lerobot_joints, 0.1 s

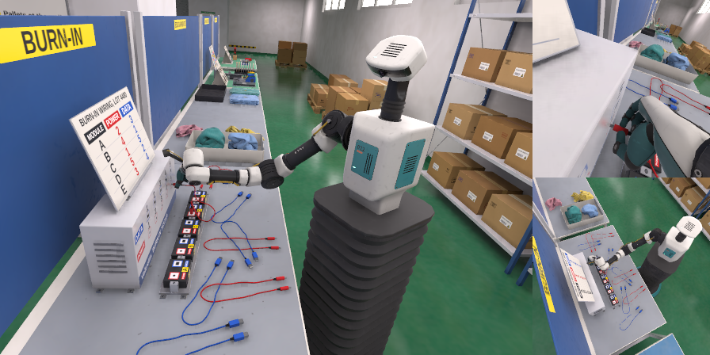R joints 27 33 71 -13 -92 112, 470 -610 950, 33 -19 -92, -49 -87 0, 0, tips 17 36 106, 18 56 108, 7 45 62, -10 43 55, -22 42 51. Torso joints 402. Base. Camera 856 581 1619, -52 -73 -44, -83 55 8
{"j1.pos": 27.2, "j2.pos": 32.6, "j3.pos": 71.0, "j4.pos": -12.9, "j5.pos": -92.3, "j6.pos": 112.0, "grip.pos": 0, "thumb_x.pos": 17.1, "thumb_y.pos": 35.6, "thumb_z.pos": 105.6, "index_x.pos": 18.5, "index_y.pos": 56.3, "index_z.pos": 108.0, "middle_x.pos": 6.6, "middle_y.pos": 45.1, "middle_z.pos": 62.3, "ring_x.pos": -10.3, "ring_y.pos": 43.1, "ring_z.pos": 55.3, "little_x.pos": -22.2, "little_y.pos": 41.8, "little_z.pos": 50.8, "t1.pos": 401.5, "forward.pos": 0.0, "left.pos": 0.0, "turn_left.pos": 0.0}

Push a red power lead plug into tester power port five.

{"j1.pos": 27.4, "j2.pos": 32.5, "j3.pos": 70.6, "j4.pos": -13.0, "j5.pos": -92.1, "j6.pos": 112.0, "grip.pos": 0, "thumb_x.pos": 19.7, "thumb_y.pos": 51.9, "thumb_z.pos": 96.1, "index_x.pos": 22.0, "index_y.pos": 40.7, "index_z.pos": 97.4, "middle_x.pos": 6.6, "middle_y.pos": 44.3, "middle_z.pos": 63.1, "ring_x.pos": -10.8, "ring_y.pos": 42.8, "ring_z.pos": 55.4, "little_x.pos": -21.8, "little_y.pos": 41.8, "little_z.pos": 51.1, "t1.pos": 401.5, "forward.pos": 0.1, "left.pos": 0.0, "turn_left.pos": 0.0}
